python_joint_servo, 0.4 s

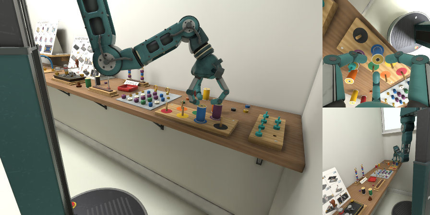R joints 24 4 115 -16 -82 -158, 404 -180 78, 0 0 -100, -65 76 0, 47, tips 0 -32 136, 27 16 137, -28 16 136. Torso joints 715. Base. Camera 12 -619 278, 43 83 -36, 89 -46 3
arm.servo_j([0.424, 0.071, 2.008, -0.281, -1.431, -2.761])
arm.gripper.move(0.047)
arm.move_thumb(0.000, -0.032, 0.136)
arm.move_index(0.027, 0.016, 0.137)
arm.move_middle(-0.028, 0.016, 0.136)
torso.move(0.715)
base.move(0.000, 0.000, 0.000)

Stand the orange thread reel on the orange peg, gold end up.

arm.servo_j([0.264, 0.237, 1.891, -0.389, -1.527, -2.626])
arm.gripper.move(0.048)
arm.move_thumb(0.000, -0.033, 0.137)
arm.move_index(0.028, 0.016, 0.137)
arm.move_middle(-0.028, 0.017, 0.137)
